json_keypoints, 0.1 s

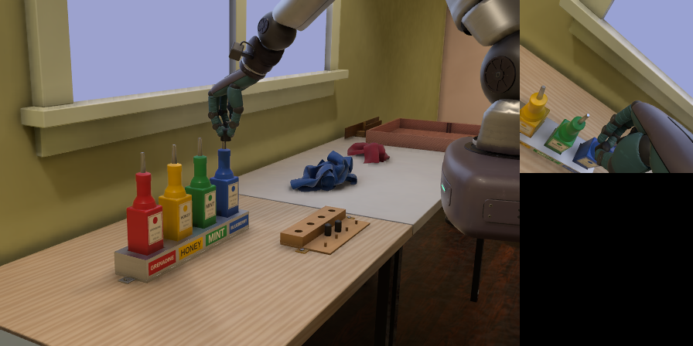R 592 -303 250, 0 0 -100, 96 -29 0, 8, tips 16 35 124, 21 58 125, 4 59 125, -13 53 122, -27 54 109. Base. Camera 190 869 458, 26 -94 -24, -96 -27 1
{"arm": {"points": [592.2, -302.9, 369.8, 578.3, -298.9, 249.9, 605.0, -306.9, 249.8], "thumb": [15.5, 35.2, 123.9], "index": [21.2, 57.5, 125.2], "middle": [4.2, 58.8, 125.3], "ring": [-12.6, 52.7, 121.9], "little": [-27.3, 54.3, 108.9]}, "base": [0.0, 0.0, 0.000]}

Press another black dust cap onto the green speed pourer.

{"arm": {"points": [633.0, -275.3, 389.9, 623.3, -272.6, 269.9, 642.4, -278.3, 269.9], "thumb": [16.2, 42.5, 121.9], "index": [20.5, 53.6, 124.0], "middle": [4.3, 55.7, 124.1], "ring": [-12.6, 52.8, 121.4]}, "base": [0.1, 0.0, 0.000]}
